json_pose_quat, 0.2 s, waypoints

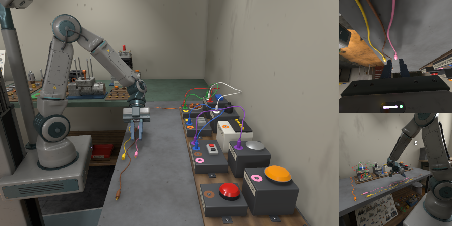R 393 -87 51, -9 -70 -71, 99 -14 1, 19. Camera 366 -942 495, 17 91 -37, 98 -19 0
{"arm": {"position": [0.393, -0.087, 0.051], "rotation": [0.254, 0.698, 0.605, -0.285], "gripper": 0.019}}

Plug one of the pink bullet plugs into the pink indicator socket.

{"arm": {"position": [0.386, -0.136, 0.021], "rotation": [0.252, 0.700, 0.605, -0.285]}}
